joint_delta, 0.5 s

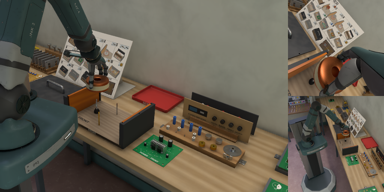R joints -94 23 121 -2 0, 12 517 174, 0 0 -100, -7 100 0, 89, tips 16 -8 124, 22 96 125, 4 96 125. Torso joints 649. Base. Camera 597 -460 722, -31 82 -48, 92 38 5

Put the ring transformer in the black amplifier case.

R490493504505504484t501546501i498467498m500481498 B500500500
